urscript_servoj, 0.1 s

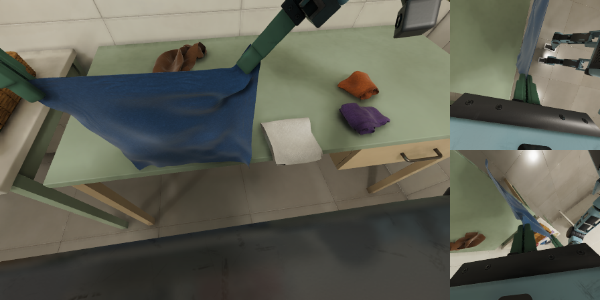R joints 121 43 -59 117 115 -78 -159, 405 -72 1141, 0 64 -77, -86 39 33, 2. L joints 119 50 -53 114 113 -109 -17, 412 210 1122, 0 -26 -97, -100 -1 0, 2. Torso joints 393. Base. Head -8 58. Camera 188 -10 1281, 52 -7 -85, -14 -99 0
servoj([2.1055, 0.7583, -1.0373, 2.0475, 2.0154, -1.3700, -2.7783]) # right
rq_move(251) # right
servoj([2.0709, 0.8664, -0.9232, 1.9901, 1.9805, -1.9095, -0.2976]) # left
rq_move(251) # left
set_torso([0.393])
set_base([0.000, 0.000, 0.0000])
set_head([-0.1403, 1.0138])

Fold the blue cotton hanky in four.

servoj([2.1054, 0.7584, -1.0363, 2.0487, 2.0152, -1.3702, -2.7770]) # right
rq_move(255) # right
servoj([2.0700, 0.8671, -0.9212, 1.9915, 1.9810, -1.9092, -0.2964]) # left
rq_move(254) # left
set_head([-0.1386, 1.0124])
